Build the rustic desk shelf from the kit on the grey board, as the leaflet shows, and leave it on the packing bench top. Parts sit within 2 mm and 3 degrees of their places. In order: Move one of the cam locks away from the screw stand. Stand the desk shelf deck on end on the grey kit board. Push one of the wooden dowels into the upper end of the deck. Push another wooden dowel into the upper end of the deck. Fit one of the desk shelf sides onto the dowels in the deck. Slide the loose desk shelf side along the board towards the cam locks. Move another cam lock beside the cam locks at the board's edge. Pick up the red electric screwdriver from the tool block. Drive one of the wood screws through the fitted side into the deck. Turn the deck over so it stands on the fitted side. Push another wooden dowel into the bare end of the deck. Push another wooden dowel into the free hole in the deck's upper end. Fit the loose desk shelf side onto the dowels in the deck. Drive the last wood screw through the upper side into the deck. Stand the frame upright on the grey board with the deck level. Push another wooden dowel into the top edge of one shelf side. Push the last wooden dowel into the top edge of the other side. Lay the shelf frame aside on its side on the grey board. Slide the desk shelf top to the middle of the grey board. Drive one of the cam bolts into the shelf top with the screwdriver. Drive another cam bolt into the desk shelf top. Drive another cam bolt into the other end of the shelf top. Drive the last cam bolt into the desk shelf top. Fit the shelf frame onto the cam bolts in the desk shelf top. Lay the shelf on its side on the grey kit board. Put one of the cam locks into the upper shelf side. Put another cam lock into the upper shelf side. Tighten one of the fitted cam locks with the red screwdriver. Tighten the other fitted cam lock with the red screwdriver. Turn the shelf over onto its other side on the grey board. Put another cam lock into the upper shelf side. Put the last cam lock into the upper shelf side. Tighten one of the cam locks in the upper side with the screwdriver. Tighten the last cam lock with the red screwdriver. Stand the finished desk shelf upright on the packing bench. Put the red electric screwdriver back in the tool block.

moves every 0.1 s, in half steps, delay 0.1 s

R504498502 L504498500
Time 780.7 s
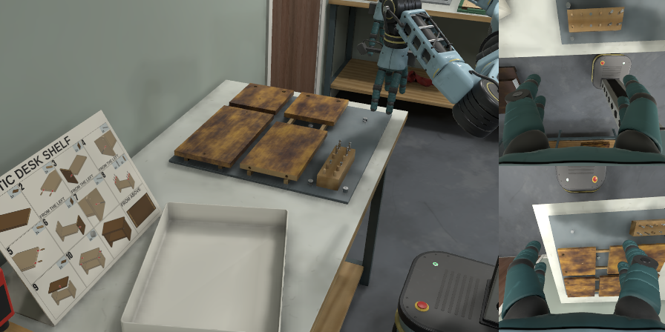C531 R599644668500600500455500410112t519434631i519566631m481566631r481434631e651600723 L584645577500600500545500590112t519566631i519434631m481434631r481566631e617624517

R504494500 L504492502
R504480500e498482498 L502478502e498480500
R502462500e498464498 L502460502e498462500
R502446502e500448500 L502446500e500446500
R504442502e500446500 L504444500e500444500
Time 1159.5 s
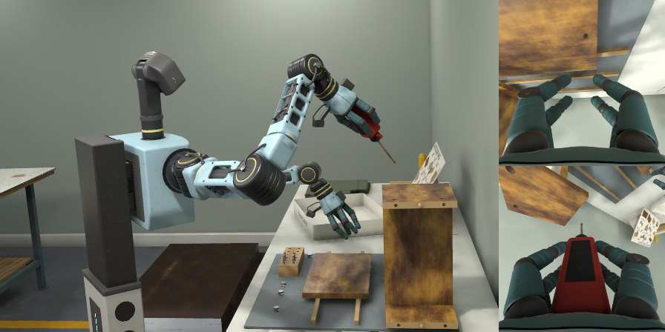C511 R565566691568567529460500592035t518473629i519524630m481525630r481475630e496585634 L565663781553583481533500594029t519523631i519477631m481478631r481522631e460621805

Ri504455470m505456474r504545469 L498498498500502498500
Ri504455470m505456474r504545469
Ri504455470m505456474r504545469
Ri504455470m505456474r504545469 L494498501500500500500
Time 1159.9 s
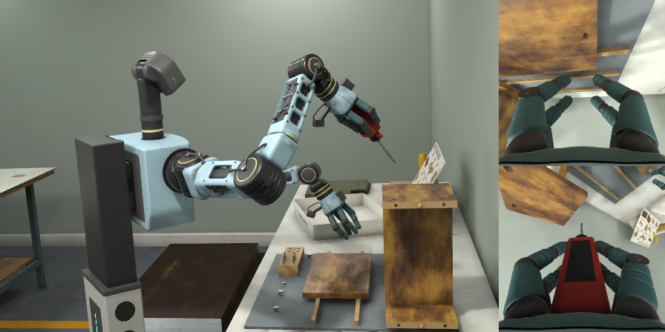C511 R566566691568567529460500592035t518473629i519524630m481525630r481475630e496585634 L565663781553582481534500594029t519523631i519477631m481478631r481522631e460621805

Ri504455470m505456474r504545469
Ri504455470m505456474r504545469
Ri504455470m505456474r504545469
Ri504455470m505456474r504545469
Ri504455470m505456474r504545469
Ri504455470m505456474r504545469
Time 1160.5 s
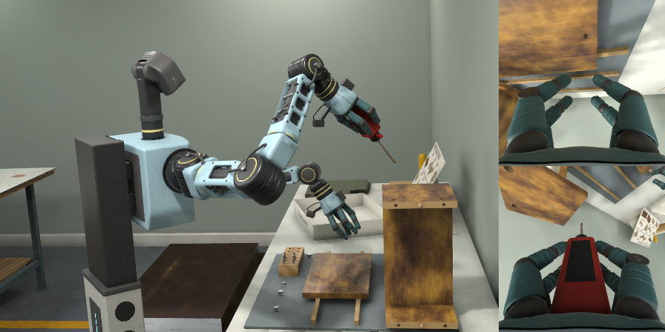C511 R566566691568567529460500592035t518473629i519524630m481525630r481475630e496585634 L565663781553583481534500594029t519523631i519477631m481478631r481522631e460621805

Ri504455470m505456474r504545469
Ri504455470m505456474r504545469
Ri504455470m505456474r504545469
Ri504455470m505456474r504545469
Ri504455470m505456474r504545469 L493500496502498498500
Ri504455470m505456474r504545469 L485506484507492497500
Ri504455470m505456474r504545469 L473516465513482495500
Ri504455470m505456474r504545469 L459522435517474487500e477544495
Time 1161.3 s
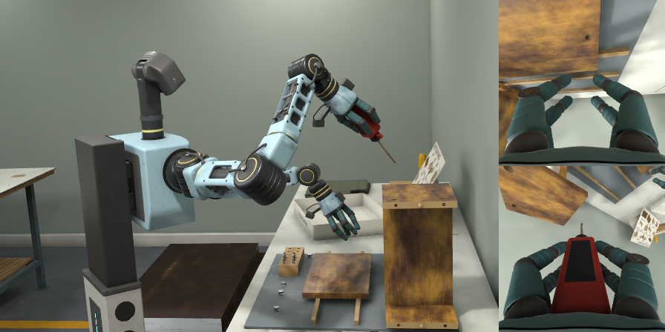C511 R566566691568567529460500592035t518473629i519524630m481525630r481475630e496585634 L563664779555583486530496595029t519523631i519477631m481478631r481522631e458623805

Ri504455470m505456474r504545469 L438522402513470478500e466556494
Ri504455470m505456474r504545469 L417518370503472470500e458564495
Ri504455470m505456474r504545469 L398510352490476463500e454566494
Ri504455470m505456474r504545469 L391502350479482465500e457558492
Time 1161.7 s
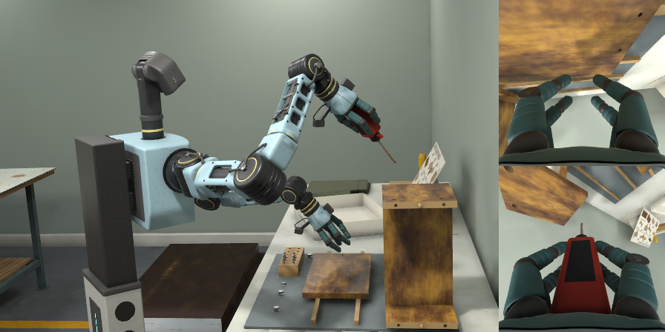C511 R566566691568567529460500592035t518473629i519524630m481525630r481475630e496585634 L552667760568573500513489599029t519523631i519477631m481478631r481522631e452634804

Ri504455470m505456474r504545469 L400496373476490470500e463544494
Ri504455470m505456474r504545469 L426494411478496481500e475528494
Ri504455470m505456474r504545469 L459496456
Ri504455470m505456474r504545469 L483498486
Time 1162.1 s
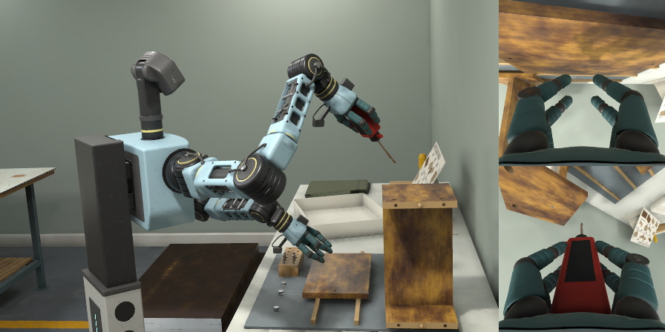C511 R565566691568567529460500592035t518473629i519524630m481525630r481475630e496585634 L538667742578563495507499600029t519523631i519477631m481478631r481522631e446640804

Ri504455470m505456474r504545469 L494498499498500500500
Ri504455470m505456474r504545469
Ri504455470m505456474r504545469
R493498503i504455470m505456474r504545469
R487514520496500507500i504455470m505456474r504545469 L498500502
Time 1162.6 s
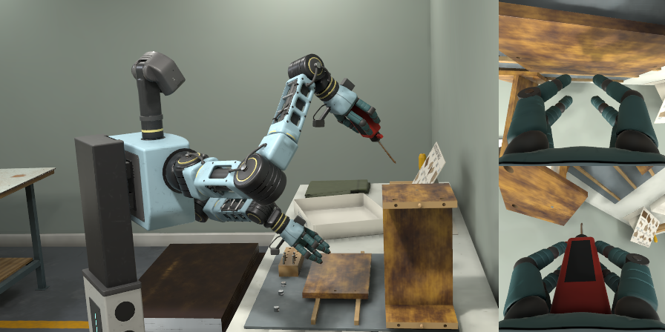C511 R565566691568567529460500592035t518473629i519524630m481525630r481475630e496585634 L538666742578563495507500600029t519523631i519477631m481478631r481522631e446640804

R479536540492500517500i504455470m505456474r504545469 L498504502
R470560567486500527500i504455470m505456474r504545469 L498508502
R463578584482500535500i504455470m505456474r504545469 L498510502
R460586594481500539500i504455470m505456474r504545469 L496510501
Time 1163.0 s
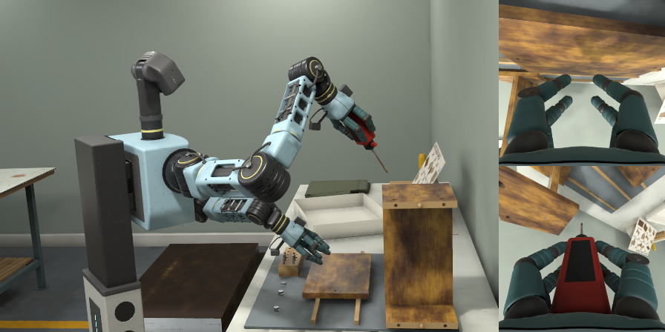C511 R562576700558577525460501592035t518473629i519524630m481525630r481475630e500584638 L538668742578563495507500600029t519523631i519477631m481478631r481522631e446641804

R458590595480500541500i504455470m505456474r504545469 L496510501
R458590595480500541500i504455470m505456474r504545469 L496512499
R456590595480500543500i504455470m505456474r504545469 L496512499
R456590595480500541500i504455470m505456474r504545469e552496577 L496512501
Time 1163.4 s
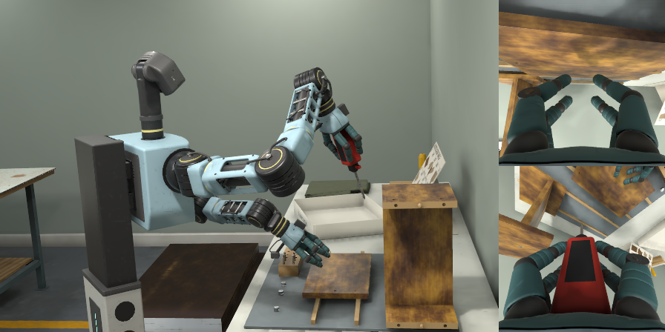C511 R555592716538591515460502592035t518473629i519524630m481525630r481475630e510584649 L538670742578563495507500600029t519523631i519477631m481478631r481522631e445641803

R457592597480502541500i504455470m505456474r504545469 L496510501
R457590597481504539500i504455470m505456474r504545469 L498512502
R457586601483506537500i504455470m505456474r504545469e541502591 L498510502
R454572604489516528500i504455470m505456474r504545469e533498590 L498512502
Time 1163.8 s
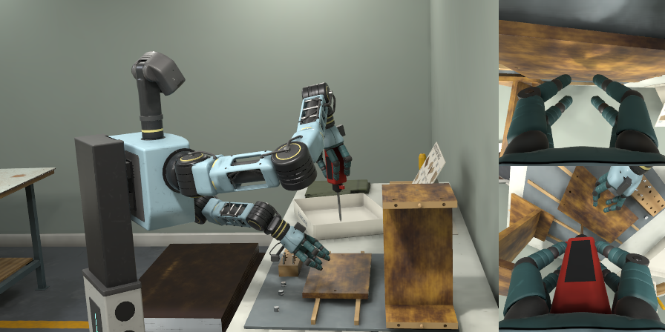C511 R548608732515599503462503592035t518473629i519524630m481525630r481475630e518584664 L538672742578563495507500600029t519523631i519477631m481478631r481522631e445642803

R453556606494528519500i504455470m505456474r504545469e527496590 L496510501
R457532599499538506500i504455470m505456474r504545469e518488582 L496512499
R461512590503544497500i504455470m505456474r504545469e510476572 L496510499
R465500582505546489500i504455470m505456474r504545469e504472562 L496512499
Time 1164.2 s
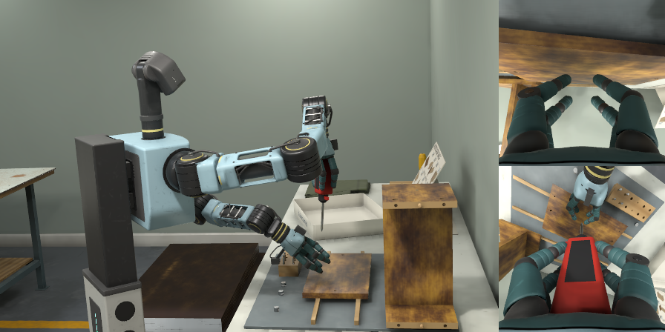C511 R541616749508600498479504598035t518473629i519524630m481525630r481475630e522582678 L538675742578563495507500600029t519523631i519477631m481478631r481522631e444642803

R466494578505548487500i504455470m505456474r504545469e502476564 L496510499
R459498581505546487500i504455470m505456474r504545469e501482570 L498512502
R451506581505544487500i504455470m505456474r504545469 L498512502
R431526577504534491500i504455470m505456474r504545469 L498512502
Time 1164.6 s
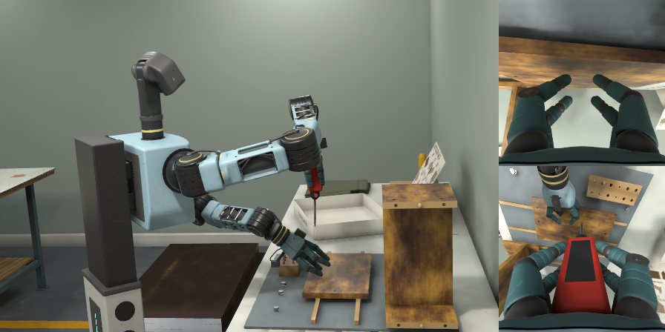C511 R535617763515599497507502600035t518473629i519524630m481525630r481475630e522578690 L538677742578563495507500600029t519523631i519477631m481478631r481522631e444643802

R415546569503522495500i504455470m505456474r504545469 L496510501
R417570551i504455470m505456474r504545469 L496510501
R435584532502504498500i504455470m505456474r504545469 L498514502
R463584516i504455470m505456474r504545469 L498516502
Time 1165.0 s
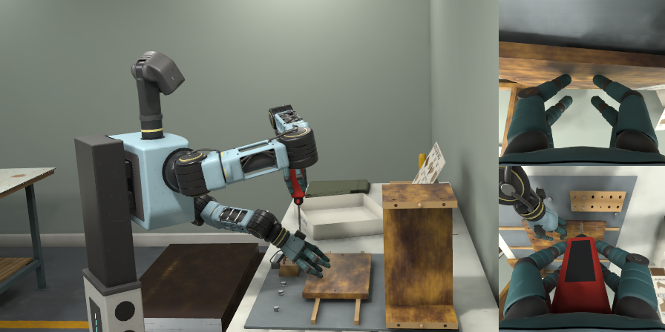C511 R522627773517598496517501599035t518473629i519524630m481525630r481475630e522582699 L538677742578562495507500600029t518523631i519477631m481478631r481522631e444643802

R485570505i504455470m505456474r504545469e503530505 Li500499501
R496544499i504455470m505456474r504545469e502518500
R500520498i504455470m505456474r504545469e500504498 L500516502
Ri504455470m505456474r504545469
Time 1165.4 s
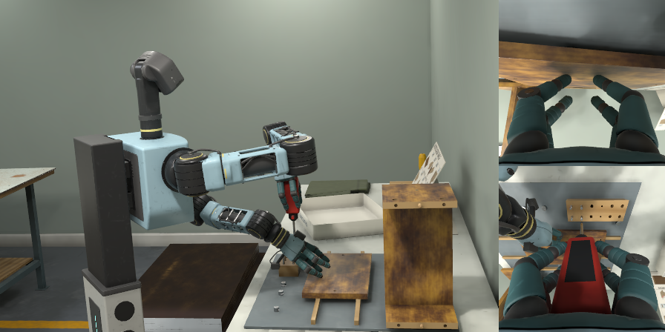C511 R520637773518598497517500598035t518473629i519524630m481525630r481475630e522586700 L538677742578562494507501600029t518523631i519478631m481478631r481522631e444643802

Ri504455470m505456474r504545469
Ri504455470m505456474r504545469
Ri504455470m505456474r504545469 Lt501500500
Ri504455470m505456474r504545469 Li500498501
Ri504455470m505456474r504545469
Ri504455470m505456474r504545469 L498516502i500498502
Ri504455470m505456474r504545469 Lt502500500
Ri504455470m505456474r504545469 Lt502500501
R502498500i504455470m505456474r504545469 Li500497502
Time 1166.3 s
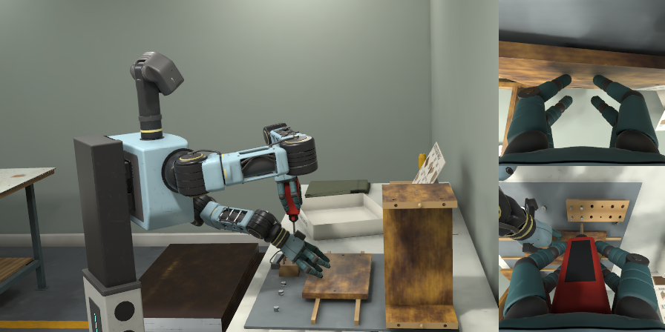C511 R520637773517598497517500599035t518473629i519524630m481525630r481475630e522585700 L538677742578562494507501600029t518523631i519478631m481478631r481522631e444643802

Ri504455470m505456474r504545469
R504498501i504455470m505456474r504545469
R502498500i504455470m505456474r504545469 Lt502501500i500497501
Ri504455470m505456474r504545469
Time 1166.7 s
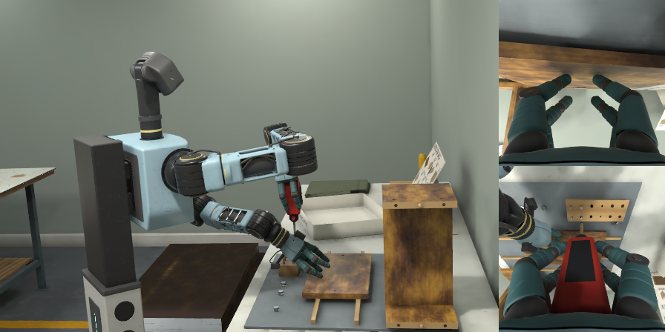C511 R521637774517598497517500599035t518473629i519524630m481525630r481475630e522585700 L538677742578562494507501600029t518523631i519478631m481478631r481522631e444643802

Ri504455470m505456474r504545469
Ri504455470m505456474r504545469
R496500499i504455470m505456474r504545469
R494504501i504455470m505456474r504545469 Li500496501
R491510502i504455470m505456474r504545469
R494510501i504455470m505456474r504545469
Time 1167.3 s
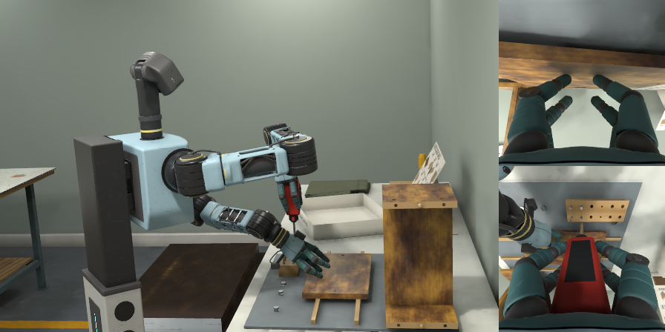C511 R520638774517598497517500599035t518473629i519524630m481525630r481475630e522586700 L538677742578562494507500600029t519523631i519477631m481478631r481522631e444643802

R496508499i504455470m505456474r504545469
Ri504455470m505456474r504545469
R500500500i504455470m505456474r504545469
Ri504455470m505456474r504545469 Lt502502500i500496501
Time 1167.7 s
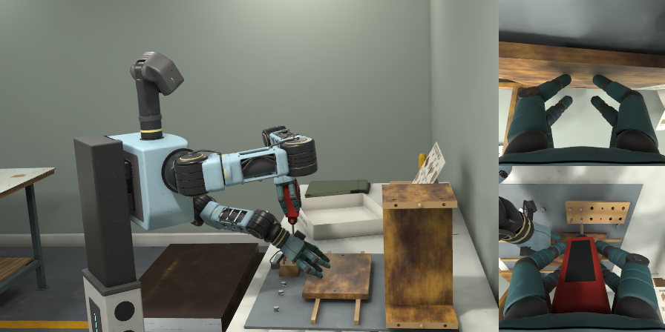C511 R520639774517598497517500599035t518473629i519524630m481525630r481475630e522586700 L538677742578562494507500600029t519523631i519477631m481478631r481522631e444643802

Ri504455470m505456474r504545469
Ri504455470m505456474r504545469
Ri504455470m505456474r504545469
Ri504455470m505456474r504545469
Ri504455470m505456474r504545469 Li500495502
R500500498i504455470m505456474r504545469
R500504498i504455470m505456474r504545469 Lt502502501
R498506498i504455470m505456474r504545469
R498508498i504455470m505456474r504545469
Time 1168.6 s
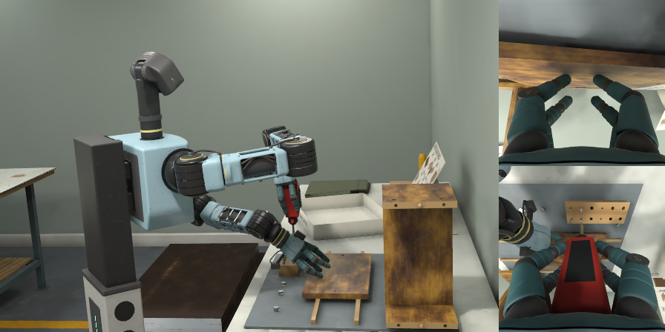C511 R520640774517598497517500599035t518473629i519524630m481525630r481475630e522587700 L538677742578562494507500600030t519523631i519477631m481478631r481522631e444643802

R500508498i504455470m505456474r504545469
R500506500i504455470m505456474r504545469
Ri504455469m505456474r504545469
Ri504455469m505456474r504545469
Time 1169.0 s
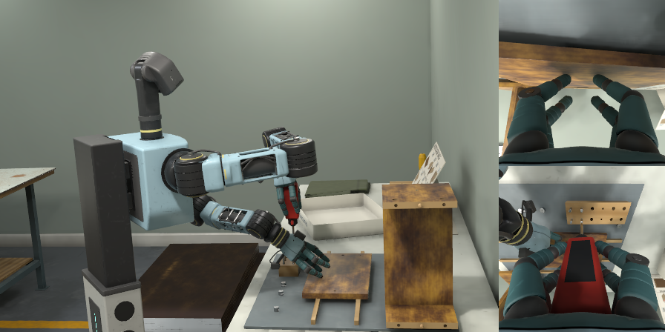C511 R520640774518598497517500599035t518473629i519524629m481525630r481475630e522587700 L538677742578562494507500600030t519523631i519477631m481478631r481522631e444643802

Ri504455469m505456474r504545469 Lt501502501
Ri504455470m505456474r504545469
Ri504455470m505456474r504545469 Li500495501
R500502498i504455470m505456474r504545469
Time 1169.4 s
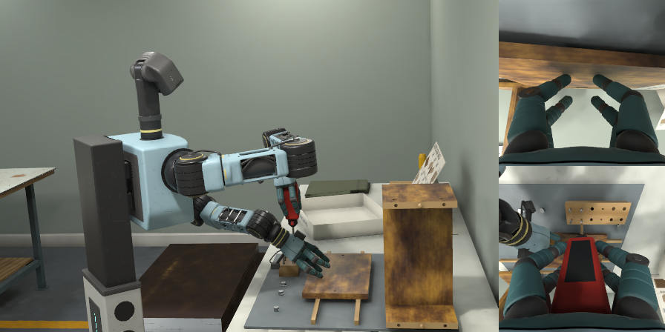C511 R520641774517598497517500599035t518473629i519524629m481525630r481475630e522587700 L538677742578562494507500600029t519523631i519477631m481478631r481522631e444643802

Ri504455470m505456474r504545469
R500498498i504455469m505456474r504545469 L500518502
R500474500i504455470m505456474r504545469
R504446501500498500500i504455470m505456474r504545469
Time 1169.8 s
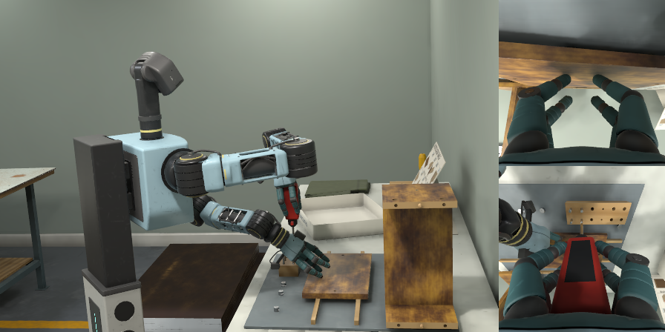C511 R520641774517598497517500599035t518473629i519524629m481525630r481475630e522587700 L538677742578562495507500600029t519523631i519477631m481478631r481522631e444643802

R523422505500492500500i504455470m505456474r504545469 Lt501503501
R549422509500484500500i504455470m505456474r504545469
R585448515500474500500i504455470m505456474r504545469
R612478519500464500500i504455470m505456474r504545469e498492510
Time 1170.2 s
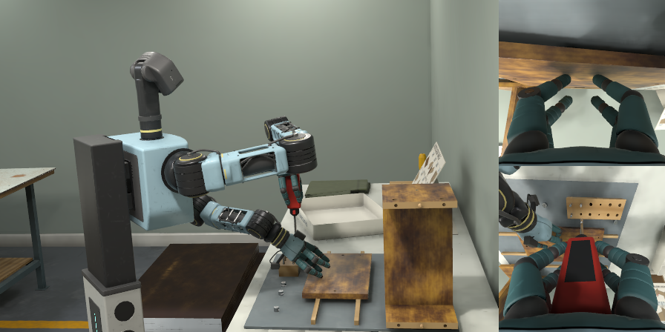C511 R524629775517598498512500599035t518473629i519524630m481525630r481475630e522583700 L538677742578562495507500600029t519523631i519477631m481478631r481522631e444643802

R630502521500458500500i504455470m505456474r504545469e498502518
R636512523500456498500i504455470m505456474r504545469e496504526
R636514523501456496500i504455470m505456474r504545469
R634514522501458496500i504455470m505456474r504545469 Lt501504501
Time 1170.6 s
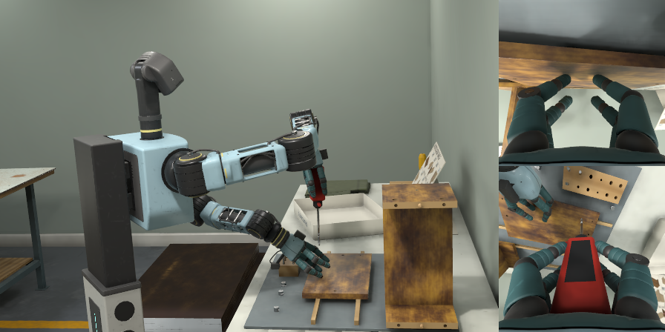C511 R546629779516599502488500599035t518473629i519524630m481525630r481475630e521583704 L538677742578562495507500600029t519523631i519477631m481478631r481522631e444643802

R629516521501460496500i504455470m505456474r504545469
R617518518501464496500i504455470m505456474r504545469
R585528513501472496500i504455470m505456474r504545469
R554536508501482496500i504455470m505456474r504545469
